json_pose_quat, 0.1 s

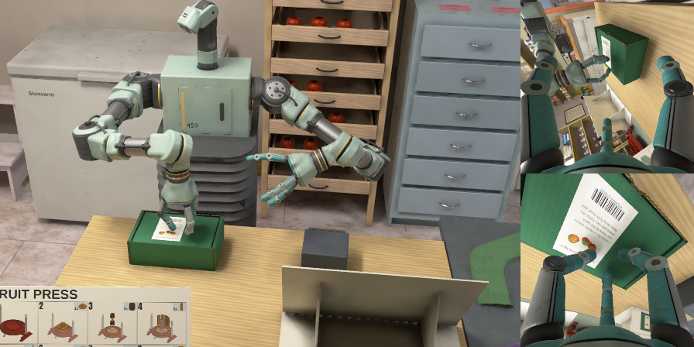R 532 -16 904, 0 4 -100, -3 100 4, 37, tips 0 -27 147, 23 13 147, -22 13 147. L 451 193 986, 18 -89 -41, -38 32 -87, 142, tips 0 82 146, 71 -41 146, -71 -41 147. Base. Camera 1977 224 1938, -86 -2 -51, -4 100 2
{"right": {"position": [0.532, -0.016, 0.904], "rotation": [0.002, 0.015, -1.000, -0.020], "gripper": 0.037, "thumb": [0.000, -0.027, 0.147], "index": [0.023, 0.013, 0.147], "middle": [-0.022, 0.013, 0.147]}, "left": {"position": [0.451, 0.193, 0.986], "rotation": [0.031, 0.213, -0.813, 0.541], "gripper": 0.142, "thumb": [0.000, 0.082, 0.146], "index": [0.071, -0.041, 0.146], "middle": [-0.071, -0.041, 0.147]}, "base": [0.000, 0.000, 0.000]}

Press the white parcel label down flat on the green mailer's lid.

{"right": {"position": [0.529, -0.016, 0.885], "rotation": [0.000, 0.005, -1.000, 0.002], "thumb": [0.000, -0.026, 0.147], "middle": [-0.023, 0.013, 0.147]}, "left": {"position": [0.455, 0.209, 0.990], "rotation": [0.010, 0.202, -0.831, 0.518]}}
